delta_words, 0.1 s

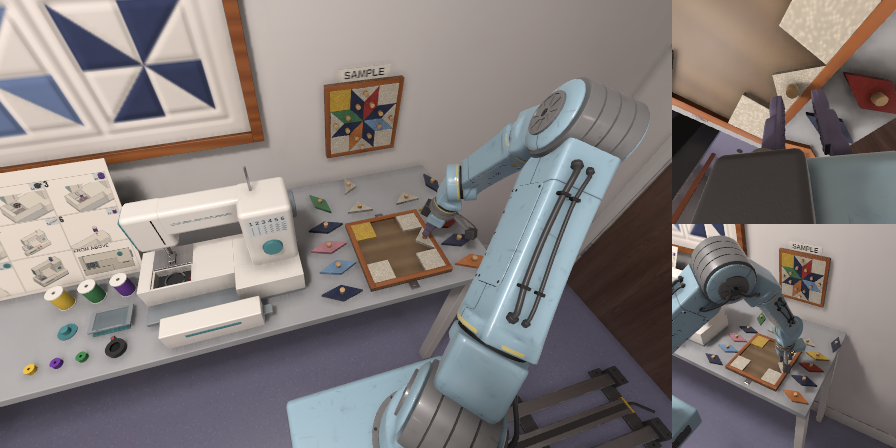R 253 659 572, -18 98 9, 47 1 88, 27. Camera 717, 0 74 67, 100 0 0

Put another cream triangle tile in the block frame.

R left 4 up 2 away 20 ccw 2 tipright 1 open 2
